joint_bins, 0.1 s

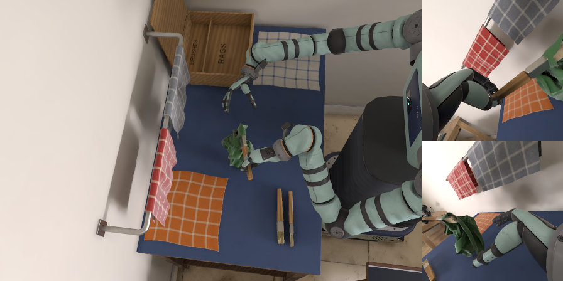R joints 47 27 -20 68 114 -61 28, 604 -61 142, -25 90 -36, 96 26 0, 81, tips 12 -9 104, 18 88 105, 3 88 105. L joints 44 23 -27 117 29 -130 95, 555 175 212, 39 23 -89, -84 -32 -45, 8, tips 13 -28 105, 18 -47 105, 4 -50 105. Torso joints 236. Base. Camera 519 560 1364, 13 -37 -92, -99 -12 -9

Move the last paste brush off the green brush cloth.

132 121 131 117 133 128 122 255 128 128 128 128 128 128 128 128 128 128 128 128 128 128 128 128 0 128 128 128 128 128 128 128 128 128 128 128 128 128
